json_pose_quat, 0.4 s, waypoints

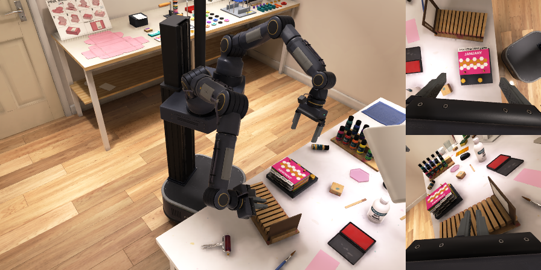R 487 -500 880, 57 63 -52, 54 -77 -34, 10. L 536 -174 997, -7 -33 -94, -80 59 -14, 110. Base. Camera 623 -1262 1826, -35 69 -64, 89 45 0
{"right": {"position": [0.487, -0.500, 0.880], "rotation": [0.283, -0.853, -0.184, -0.398], "gripper": 0.010}, "left": {"position": [0.536, -0.174, 0.997], "rotation": [0.107, 0.435, -0.884, 0.135], "gripper": 0.110}, "base": [0.000, 0.000, 0.000]}

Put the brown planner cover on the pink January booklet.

{"right": {"position": [0.519, -0.582, 0.891], "rotation": [0.160, -0.840, -0.383, -0.349]}}
